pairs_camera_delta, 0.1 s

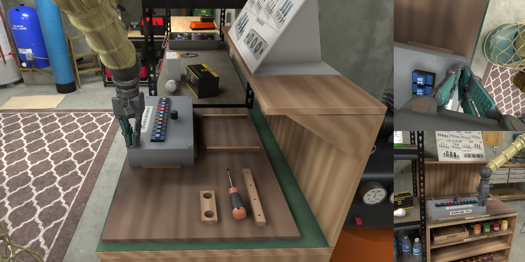R -195 24 874, -2 86 51, -100 -4 4, 7. Camera 558, 1 -86 -50

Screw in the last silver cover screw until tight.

position x=+7 y=+5 z=-3 rotation rx=-0.9 ry=+26.7 rz=+15.2 grip=-7
